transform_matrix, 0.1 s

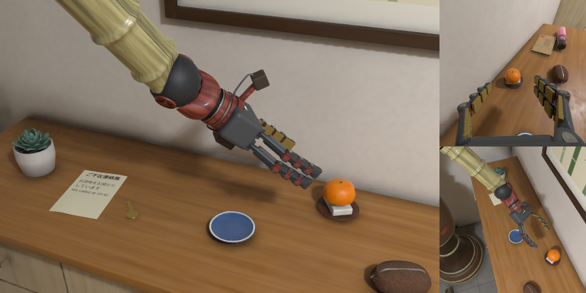R 802 135 130, 77 -17 -62, -21 -98 1, 102. Camera 395 -446 583, 34 78 -52, 92 -39 0
matrix: 0.604 -0.210 0.769 0.802 -0.125 -0.978 -0.169 0.135 0.787 0.006 -0.617 0.130; gripper: 0.102

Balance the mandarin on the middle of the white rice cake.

matrix: 0.602 -0.211 0.770 0.801 -0.127 -0.977 -0.169 0.135 0.788 0.004 -0.616 0.131
